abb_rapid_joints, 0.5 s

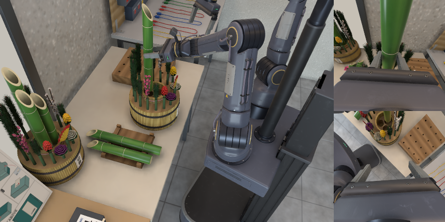R joints -45 7 -43 91 1 77 -65, 429 -206 422, 13 28 -95, 91 -41 0, 110. L joints -70 38 -36 110 -94 46 127, 539 36 376, 90 26 -34, 27 -96 0, 41. Torso joints 526. Base. Camera -61 873 1142, 34 -58 -74, -84 -54 3
T_ROB_R: MoveAbsJ [-45.1,6.9,-42.7,91.0,0.7,76.8,-64.5], vmax, fine, tool0;
T_ROB_R: g_MoveTo 110.0;
T_ROB_L: MoveAbsJ [-69.6,38.4,-35.9,110.3,-94.4,45.7,127.2], vmax, fine, tool0;
T_ROB_L: g_MoveTo 41.1;
Set_torso [525.8];
Set_base [0.0,0.0,0.0];

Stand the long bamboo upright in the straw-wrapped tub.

T_ROB_R: MoveAbsJ [-45.1,6.9,-42.7,90.9,0.7,76.9,-64.5], vmax, fine, tool0;
T_ROB_L: MoveAbsJ [-69.3,42.6,-36.9,112.1,-98.1,44.3,134.9], vmax, fine, tool0;
T_ROB_L: g_MoveTo 30.4;
